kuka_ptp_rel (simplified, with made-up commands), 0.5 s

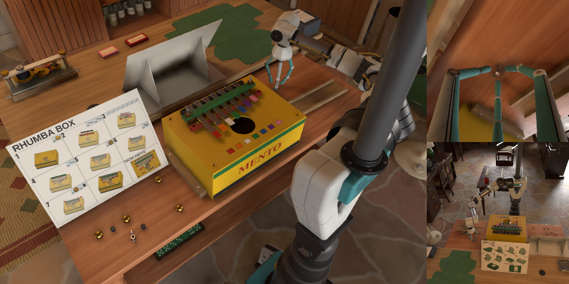R joints 53 58 -44 86 68 -97 -170, 594 -507 788, 0 0 -100, -99 -14 0, 38, tips 0 -25 199, 22 13 199, -22 13 200. Torso joints 294. Base. Camera -113 493 1759, 49 -43 -76, -66 -75 0

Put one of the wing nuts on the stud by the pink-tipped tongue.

PTP_REL {A1 -0.13, A2 -0.29, A3 -0.51, A4 -0.86, A5 0.12, A6 0.59, A7 -0.88}
GRIP(38.0)
